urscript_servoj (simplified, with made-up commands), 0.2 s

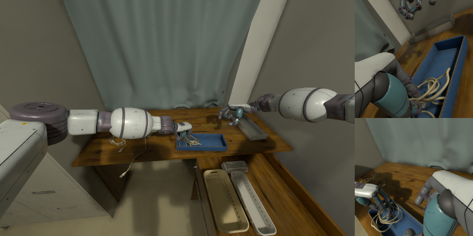R joints 117 51 -127 69 -8 53 143, 785 -304 289, -35 62 -71, 87 49 0, 38, tips 22 18 143, 22 98 145, 9 54 93. L joints 102 30 -110 94 46 -24 48, 763 -68 162, 15 -17 -97, -67 71 -23, 4, tips 21 -39 154, 30 -62 155, 6 -65 155. Torso joints 520. Base. Head 0 36. Camera 174 1 750, 81 0 -58, 0 -100 0
right: servoj([2.0414, 0.8851, -2.2157, 1.2017, -0.1401, 0.9236, 2.4915])
right: rq_move(174)
right: set_thumb([0.022, 0.018, 0.143])
right: set_index([0.022, 0.098, 0.145])
right: set_middle([0.009, 0.054, 0.093])
left: servoj([1.7783, 0.5307, -1.9130, 1.6448, 0.7978, -0.4194, 0.8384])
left: rq_move(247)
left: set_thumb([0.021, -0.039, 0.154])
left: set_index([0.030, -0.062, 0.155])
left: set_middle([0.006, -0.065, 0.155])
set_torso([0.520])
set_base([0.000, 0.000, 0.0000])
set_head([-0.0006, 0.6199])

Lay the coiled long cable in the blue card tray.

right: servoj([2.0392, 0.8840, -2.2153, 1.1979, -0.1391, 0.9262, 2.4905])
right: set_index([0.022, 0.099, 0.145])
right: set_middle([0.009, 0.054, 0.092])
left: servoj([1.7143, 0.5443, -1.8587, 1.6426, 0.7070, -0.4557, 0.8915])
left: rq_move(255)
left: set_thumb([0.022, -0.056, 0.150])
left: set_index([0.029, -0.052, 0.152])
left: set_middle([0.006, -0.061, 0.153])
set_base([0.000, 0.000, 0.0001])
set_head([-0.0006, 0.6175])
